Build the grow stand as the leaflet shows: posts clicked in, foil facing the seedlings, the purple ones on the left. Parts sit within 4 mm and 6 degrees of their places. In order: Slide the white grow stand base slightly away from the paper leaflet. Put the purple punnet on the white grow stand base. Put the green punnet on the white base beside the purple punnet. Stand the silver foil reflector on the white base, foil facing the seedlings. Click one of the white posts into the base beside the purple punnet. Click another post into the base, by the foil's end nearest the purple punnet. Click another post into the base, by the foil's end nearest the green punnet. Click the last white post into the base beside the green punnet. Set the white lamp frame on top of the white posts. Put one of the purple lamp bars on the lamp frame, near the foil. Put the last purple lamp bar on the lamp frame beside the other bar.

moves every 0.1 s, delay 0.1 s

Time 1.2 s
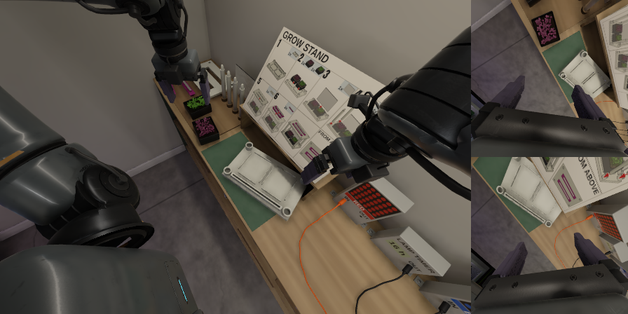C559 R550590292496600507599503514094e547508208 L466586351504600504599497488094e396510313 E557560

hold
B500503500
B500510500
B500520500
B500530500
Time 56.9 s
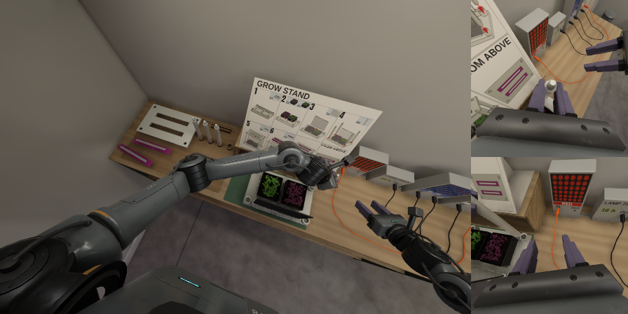C569 R626666265501571571600500499050e628571155 L596658287570571507510500401021e472622282 E520569

hold
hold
hold
hold
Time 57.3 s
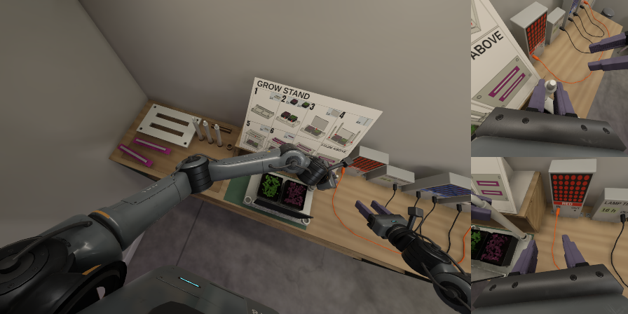C569 R626666265500571571600500499050e628571155 L597661288570571507510500400021e472622282 E520569

hold
L499505500
L499509500
L500512500
L500513500
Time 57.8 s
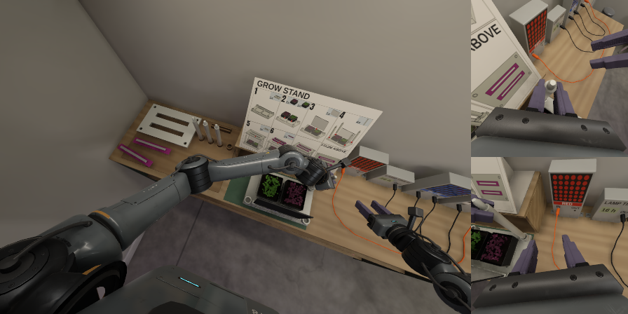C569 R626666265500571571600500499050e628571155 L597664288570571507510500400021e471623282 E520569

L500513500
L500511500
L500508500
L500506500
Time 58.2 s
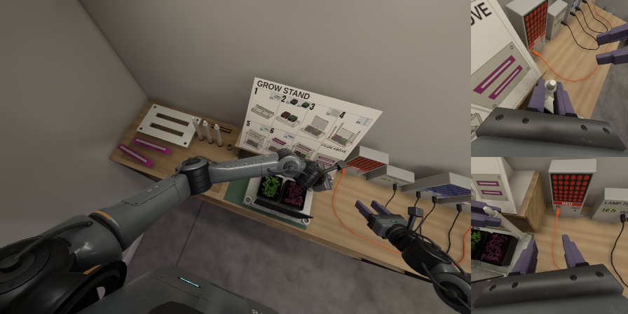C569 R626666265500571571600500499050e628571155 L597669288570571507510500400021e471623281 E520569

hold
hold
L499508500
L499510500
L498513499
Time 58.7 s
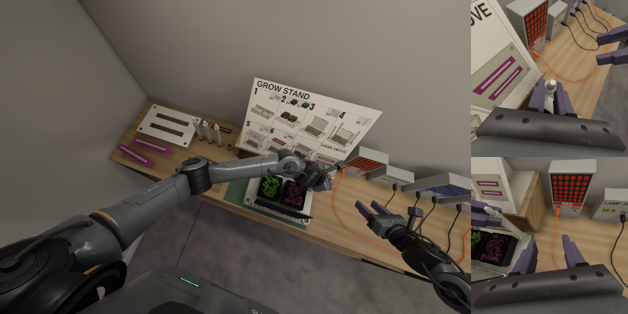C569 R626666265500571571600500499050e628571155 L597669288571570507510500400021e471624281 E520569

L497516499
hold
hold
L498509499
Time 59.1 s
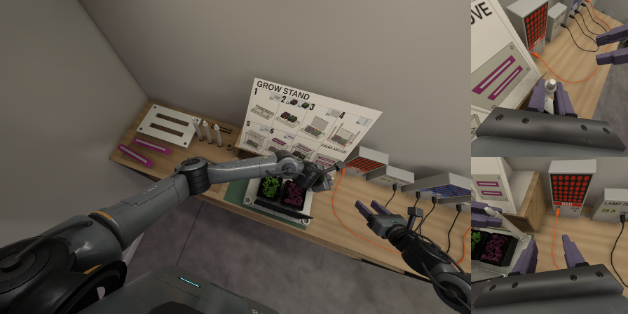C569 R626666265500571571600500499050e628571155 L597669288572569507510500400021e470624281 E520569

L499503499
L500499499e506498498
L500496499e506498498
L500495499e504498500
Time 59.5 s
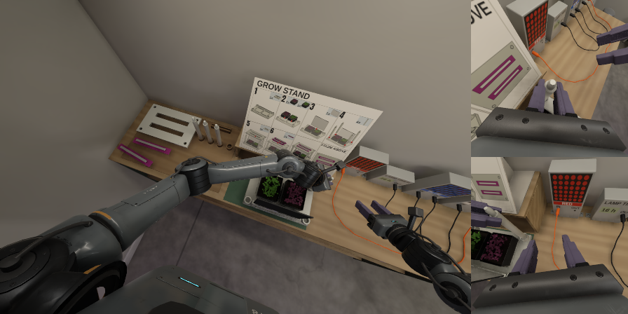C569 R626666265500571571600500499050e628571155 L597669287571570507510500400021e471624281 E520569

Le503498500
hold
hold
hold
hold
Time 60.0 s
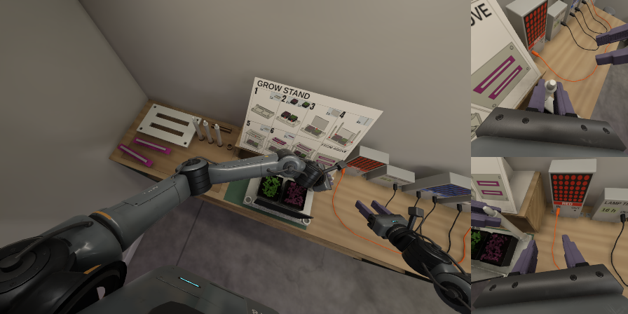C569 R626666265500571571600500499050e628571155 L597668287571571507510500400021e471624281 E520569

L501500501
L501502501500500501513
L500502500
hold
hold
